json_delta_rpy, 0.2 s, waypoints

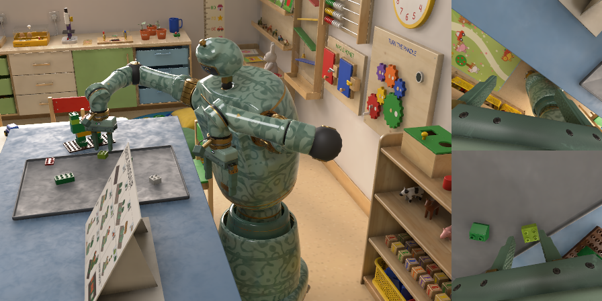R 478 -362 50, 0 0 -100, 71 -70 0, 45. L 393 300 163, 0 0 -100, 0 -100 0, 110. Base. Camera 1141 1390 893, -52 -74 -43, -82 58 0

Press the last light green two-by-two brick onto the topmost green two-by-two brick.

{"right": {"position": {"x": 1.7, "y": -4.9, "z": 1.4}}, "left": {"position": {"x": 0.1, "y": -0.1, "z": -0.1}}, "base": {"forward": 0.0, "left": -0.1, "turn_left": 0.0}}
